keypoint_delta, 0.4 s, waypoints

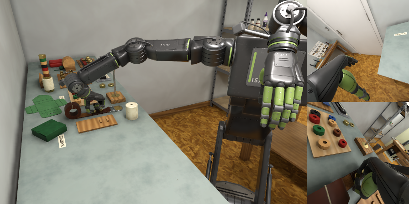R -281 533 933, 0 100 1, 51 -1 86, 5, tips 17 32 106, 18 61 107, 7 43 71, -9 41 63, -21 39 57. L 268 251 458, 0 100 0, 32 0 95, 96, tips 15 12 123, 21 -106 124, 4 -106 125, -13 -107 122, -28 -104 102. Base. Camera 1400, 0 45 89, 100 -1 0

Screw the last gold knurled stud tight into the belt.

R499500500504499504499499496t500501500i500499500m500500500r500500500l500500501 L500500500500500500500500500 B500500500
